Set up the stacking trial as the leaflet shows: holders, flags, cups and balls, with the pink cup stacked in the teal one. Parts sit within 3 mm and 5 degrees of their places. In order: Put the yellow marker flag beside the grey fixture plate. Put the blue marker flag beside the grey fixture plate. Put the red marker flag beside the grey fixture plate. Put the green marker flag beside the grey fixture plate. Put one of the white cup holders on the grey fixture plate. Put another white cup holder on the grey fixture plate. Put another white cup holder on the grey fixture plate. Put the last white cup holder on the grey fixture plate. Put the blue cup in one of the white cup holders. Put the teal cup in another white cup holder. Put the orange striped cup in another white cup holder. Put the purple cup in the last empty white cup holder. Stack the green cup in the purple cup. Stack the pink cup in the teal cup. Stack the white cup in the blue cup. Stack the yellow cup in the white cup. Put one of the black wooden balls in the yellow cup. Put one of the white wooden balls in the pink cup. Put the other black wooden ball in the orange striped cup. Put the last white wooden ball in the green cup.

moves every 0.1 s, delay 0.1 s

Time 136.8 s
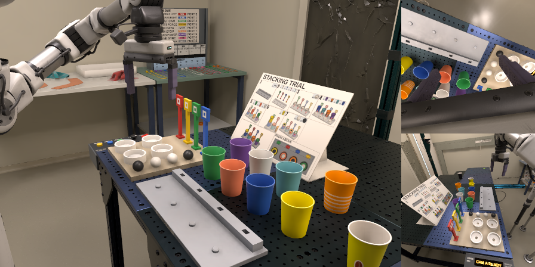C521 R468548445500600500411501546110e406520504

hold
B500499496
B502498487
B503496474
B505493461
B506491449
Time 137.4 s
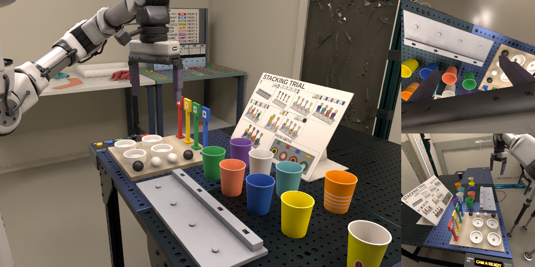C521 R475548437501600500415501552110e417520500

B507489440
B508488434
B508487430
B508487427
B508487428
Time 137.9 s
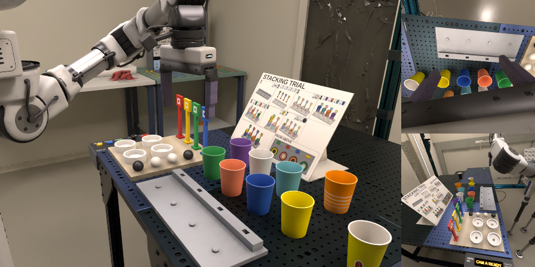C521 R495548404500600500430500572110e455520479

B508488431
B508489437
B507491445
B505492455
B503494467
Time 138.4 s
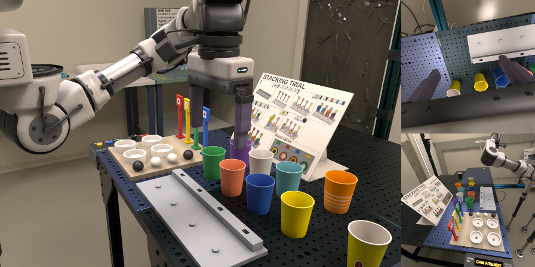C521 R505549373500600500447500585110e480520458

B502496480
B501499492
hold
hold
hold
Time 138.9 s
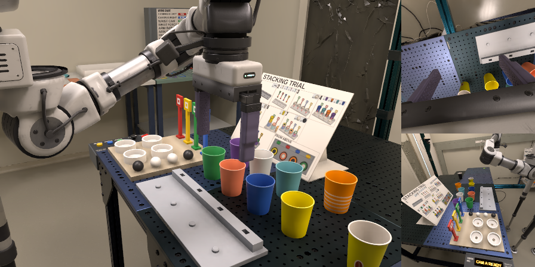C521 R506548366500600500451501587110e487520449

hold
R499499510
R497498522500499500500
R496501535500496500500e470494530
R495505545500493500500e461496537
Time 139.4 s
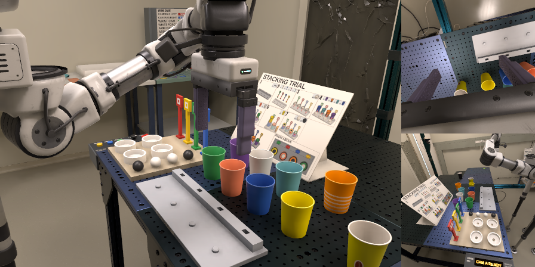C521 R506548374501600500449501586110e481519456

R493507552500489500500e458505539
R494508553500486500500e450500537
R494508553500485501500e448499532
R493507553500485501500
R493507553500484500500e450504523
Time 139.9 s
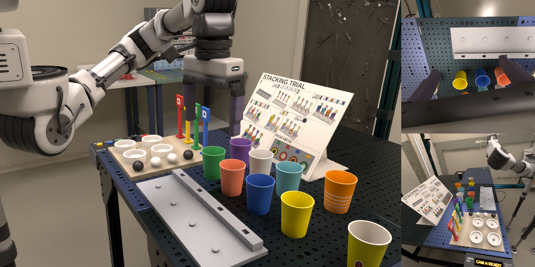C521 R502552403500600499429501571110e455522476

R494507554501484500500e446497518
R494505554501484500500e451501514
R494505553500484500460e456507512
R494504553500485500460e454496505
R493502554501485500460e457493501
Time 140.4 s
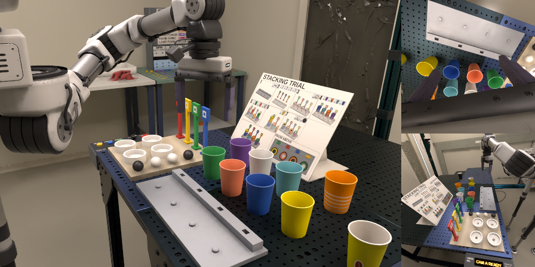C521 R499555429501600499413501549110e434523483

R493500554501484500500e465500501
R494499553500484500460e472504501
R494497553500484501460e476505501
R494496553501484501460e479500499
R494498554501484500500e477488493
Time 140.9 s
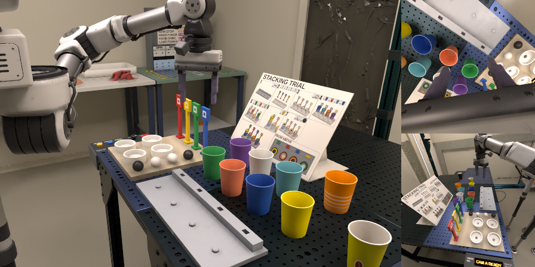C521 R496555458500600499402500521070e415523484

R494501554501485500500e479488493
R493501553501485500500e487497497
R494502553501484500500e492501499
R494503554501484500500
R494503554501484500500
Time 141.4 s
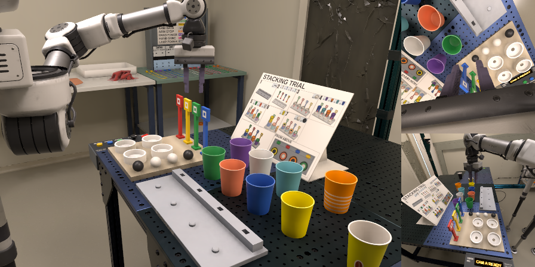C521 R493555490500600500401500489030e406521482

R494504553501484500500
R494505553501485500500
R495506553501485500500
R495507552500485500500
R495509552501487500500
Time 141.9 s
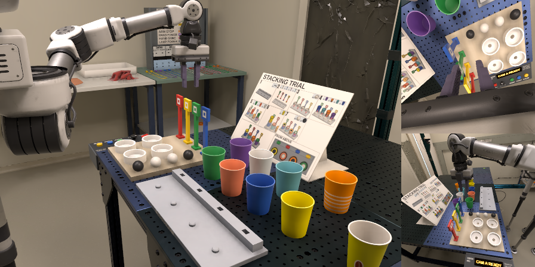C521 R489558519500600499408500460030e410523483

R495512552501490500500
R496516549501494500500
R496519544
R498520530
R500519516501500500500
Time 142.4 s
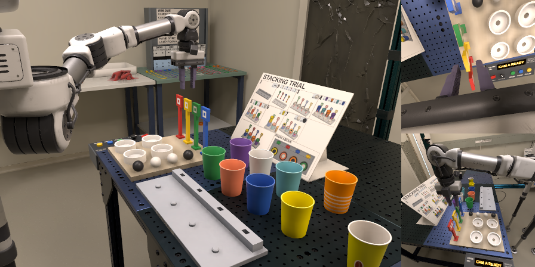C521 R486566543500600499413500451030e421529486

R501511506
R502504501
hold
hold
R500509499
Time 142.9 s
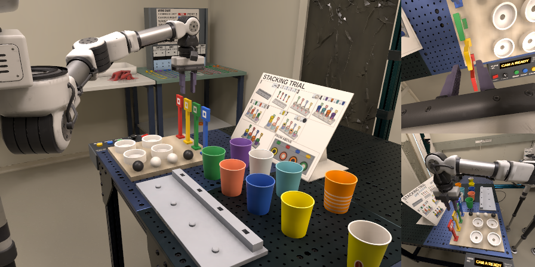C521 R487569545500600500413500451030e421530486

R500518499
R500526500
R500529500
R500526500
R500518500
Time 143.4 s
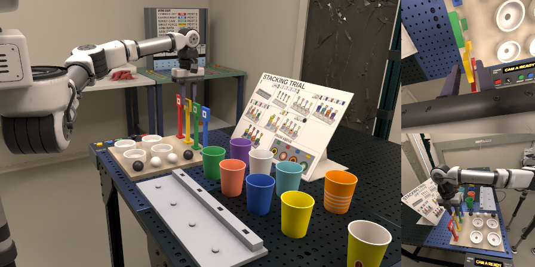C521 R487581545500600500413500451030e419535487

R500509500
hold
hold
R500500500500500500470
hold
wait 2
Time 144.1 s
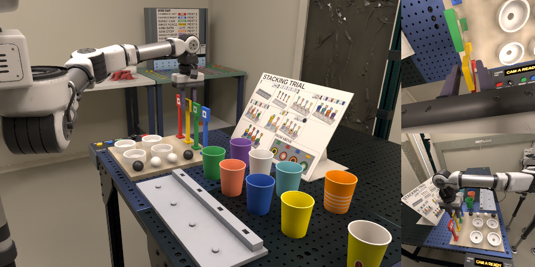C521 R487584545500600500413500451026e418537487

hold
hold
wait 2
R500491500
R499481498
R492472491
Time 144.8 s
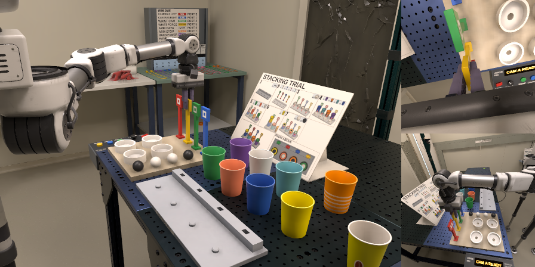C521 R487583545500600500413500451009e418537487

R484469482
R482473469
R486480456
R494489449499500500500
R501495445
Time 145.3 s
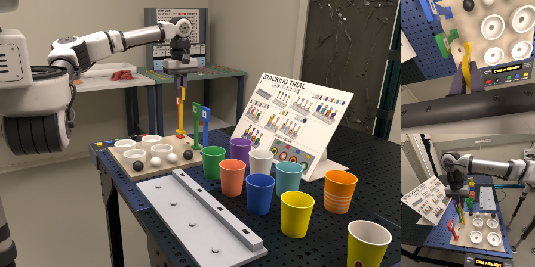C521 R480569529500600501413501451009e402528484

R507500445
R511502445
R514504445
R516504446
R518504446
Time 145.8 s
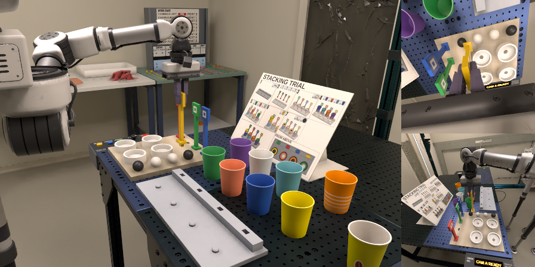C521 R484569500500600501413500451009e398526482

R519504446
R520503447
R521502448
R522501448500499499500
R522501448e527488500
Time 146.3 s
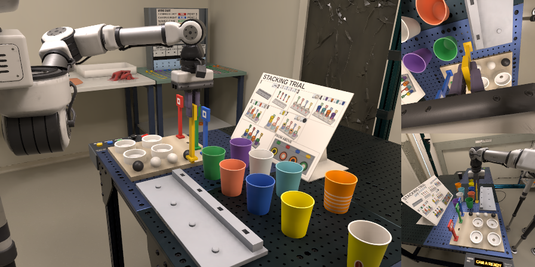C521 R494571471500600501413500451009e407522482

R522500449e531490500
R522500449e538503504
R523499449e542505503
R523499449
R523499449e546500495
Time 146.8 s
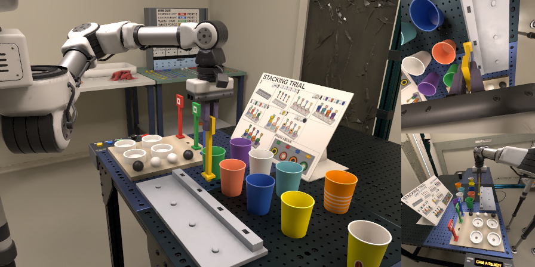C521 R505571446500600501413501450009e423521483

R522499449e550507494
R522500449
R521501449
R519502449e547501483
R518503453e546511484
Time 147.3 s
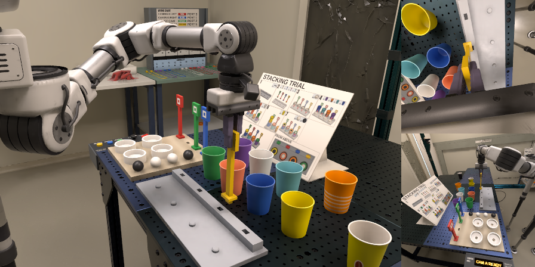C521 R518571415500600501413500450009e455520475

R514506464e535509486
R509507476
R504504488
hold
R500500500
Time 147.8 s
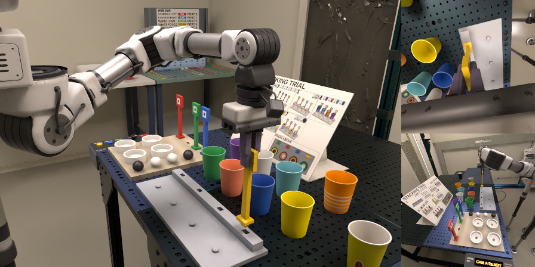C521 R523573401500600500413500450009e466522470

hold
R500500500
R501502500
R501504500
R501505500
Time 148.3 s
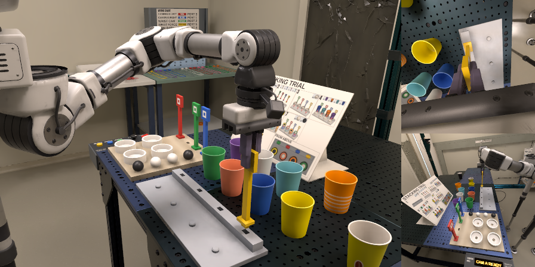C521 R523574401500600500413500450009e466522470

R501506500
R501506500
R500505500
R500505500
R500505500
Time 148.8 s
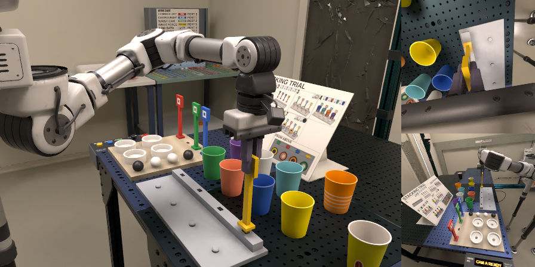C521 R524577401500600500413500450009e466523470

R500506500
R500506500
R500505500
R500504500
R500503500
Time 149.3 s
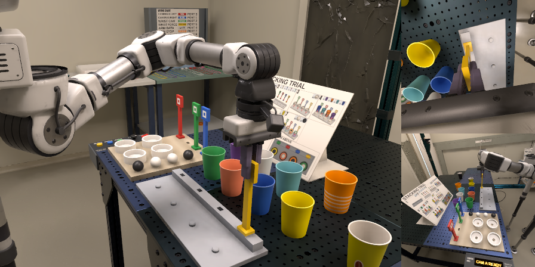C521 R524580401500600500413500450009e467525471

hold
hold
R500500500
hold
hold
hold
R500500500500500500519
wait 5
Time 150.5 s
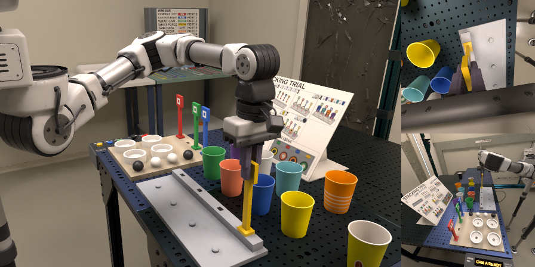C521 R524580401500600500413501450019e467525471

hold
hold
R500497500
R500489500
R499478503
R497467508
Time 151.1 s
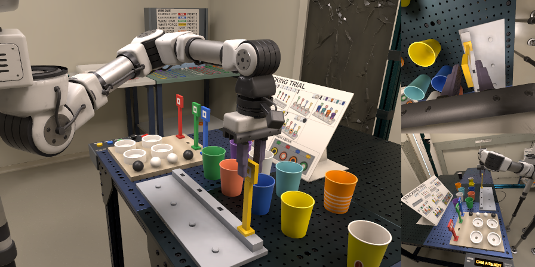C521 R524575401501600500413501450028e466523470

R494464516
R490471529
R488484540
R489495547
R492503550500500500505
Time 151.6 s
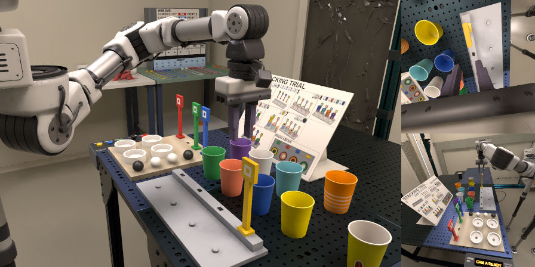C521 R519563418501600500413501450028e452521477

R494506551
R495508552
R494508552
R493507551500500500497
R491506550e470500505
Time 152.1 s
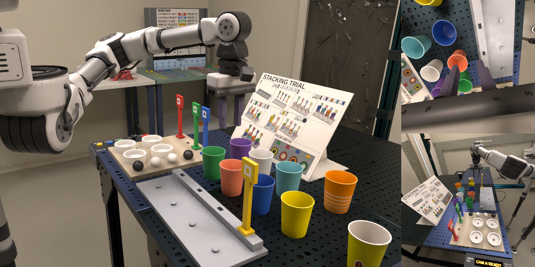C521 R516566443501600500413501451033e439527483

R490505551e470494502
R490502551501500500507
R490502551
R490501551
R490500551
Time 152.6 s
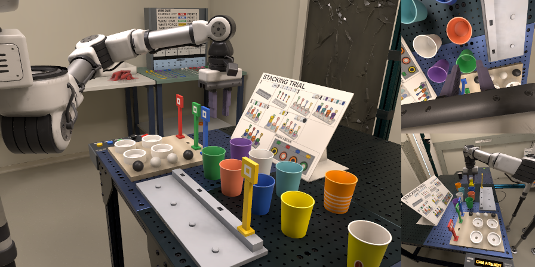C521 R510568474501600500413501451030e422529486

R490499550
R490500551e492499500
R490501551e492489497
R491500551500499500500e495490497
R491500548e501499500
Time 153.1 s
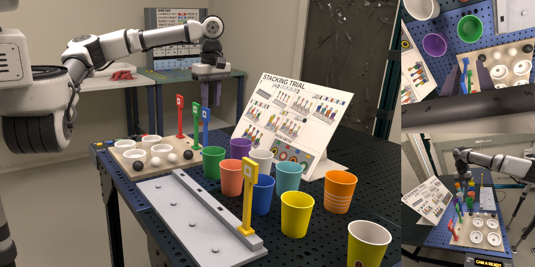C521 R506568499501600500413501450030e418528486

R493503542
R495506531
R497506519
R499503508
hold
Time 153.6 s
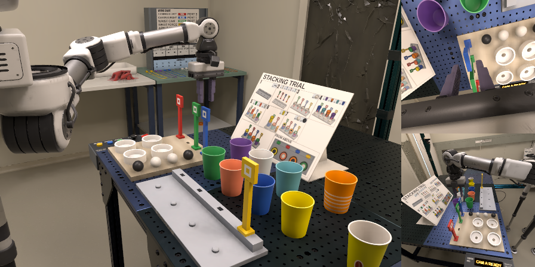C521 R503570516501600499413500450030e419530486

hold
R500508499
R500517499
R501525500
R501527500
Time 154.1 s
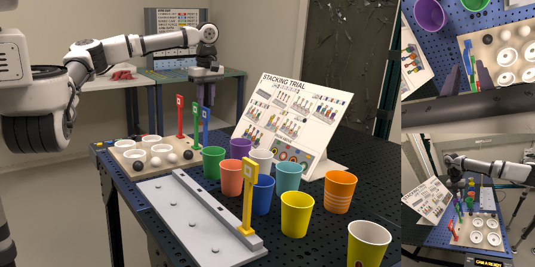C521 R503576516501600500414501450030e419533487

R500524500
R500516500
R500508499
hold
R500500500
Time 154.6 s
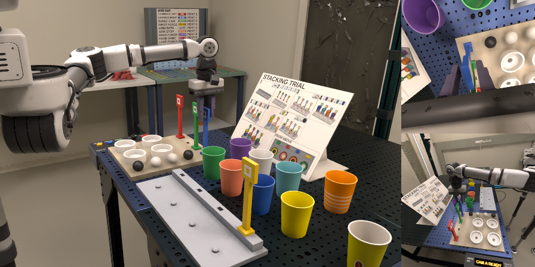C521 R503584516501600500414501450030e418536487

R500500500500501500470
hold
R500500500500500500500
hold
hold
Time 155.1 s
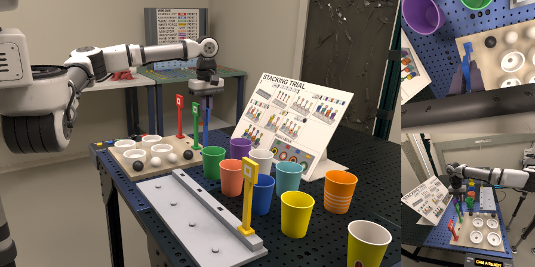C521 R503584516501600500413501450009e418536487

hold
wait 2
R500492500
R499484498
R496479489
R493479478
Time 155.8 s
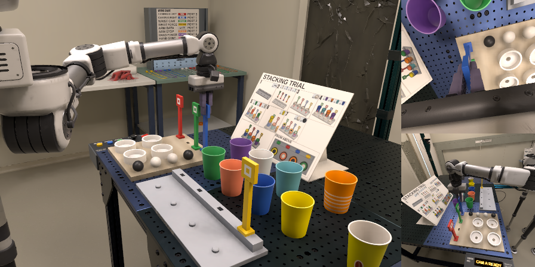C521 R502578514501600500413501450009e417533487

R488481467
R484486458
R482492454
R483498452
R488501451
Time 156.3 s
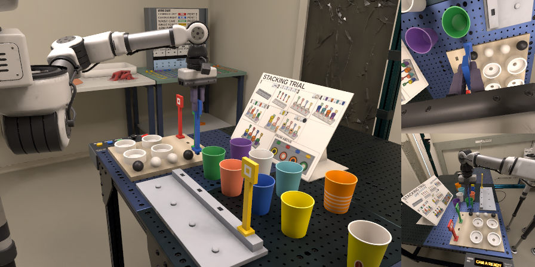C521 R494572492501600501413501450009e405529484

R495501449
R504499449
R510497450499500500500
R514496450
R516496451
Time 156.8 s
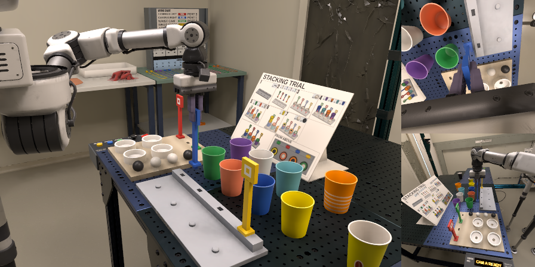C521 R495572468501600500413501450009e406526484

R518496451
R518497452499500499500
R518499452
R518501452
R517503454e542505498
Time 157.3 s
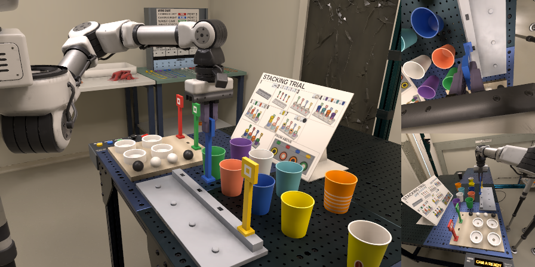C521 R505571439501600499413501450009e426519482

R516505458e540510499
R512508469
R507508480
R503505490
hold
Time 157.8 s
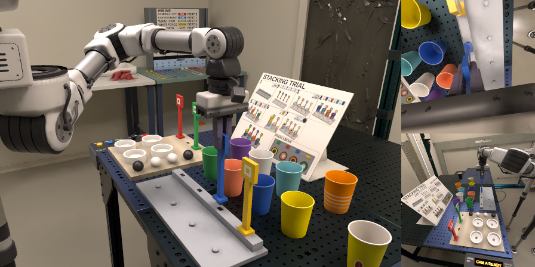C521 R511574424501600499413501450009e440521481

hold
hold
R500501500
R500504500
R500506499
R500506499
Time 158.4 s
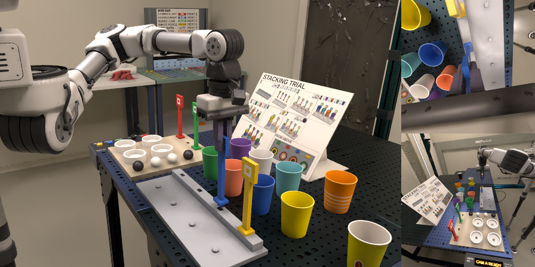C521 R511576424502600499413501450009e440522481

R500505500
R500505500
R499506500
R500506500
R500506500
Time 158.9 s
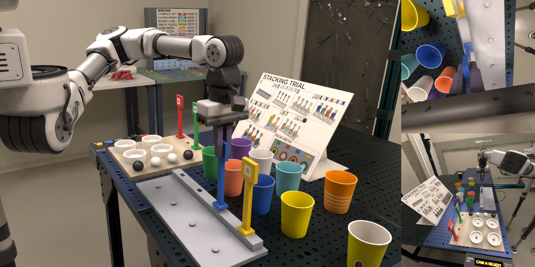C521 R511578424501600499413501450009e440523481

R500506500
R500504500
R500500500
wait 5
R500500500500500500519
hold
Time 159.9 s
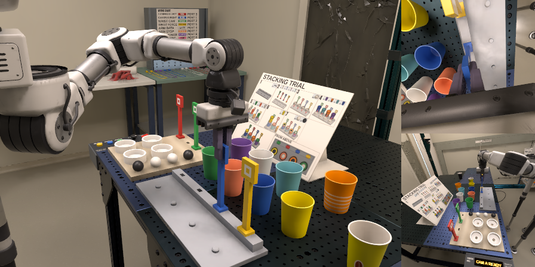C521 R511580424502600499413501450009e440523482

hold
hold
hold
R500493500
R500482501
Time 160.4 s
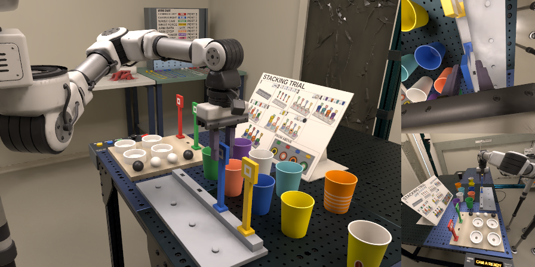C521 R511580424501600499413501450028e440523482

R496471509
R491465519
R487470532
R484481543
R485493550
